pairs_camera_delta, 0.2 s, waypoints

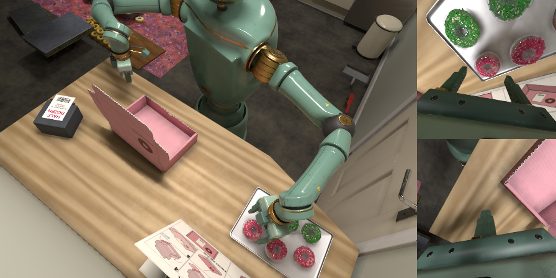R -323 -243 1018, -8 52 85, 27 83 -48, 0. L 153 274 791, -32 53 78, 21 85 -49, 84. Base. Camera 873, 8 -52 -85

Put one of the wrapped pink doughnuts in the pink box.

R: position x=+0 y=+0 z=+0 | L: position x=-2 y=+17 z=+28 rotation rx=-0.1 ry=-0.1 rz=+0.0 | base forward=+0 left=+0 turn_left=+0.0
